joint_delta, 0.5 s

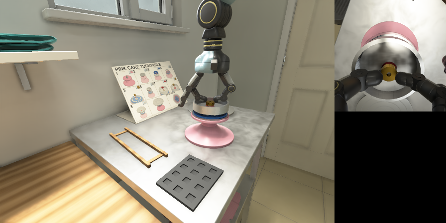R joints 5 36 7 117 -9 28 -28, 638 1 142, 0 0 -100, 80 59 0, 20, tips 0 -25 158, 30 101 174, 0 18 160, -30 101 173. Torso joints 634. Base. Camera 311 463 315, 73 -58 -35, -63 -77 -4

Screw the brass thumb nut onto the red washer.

R382500355502688498934485t500505498i500500500m500497499r500499500 B500500500
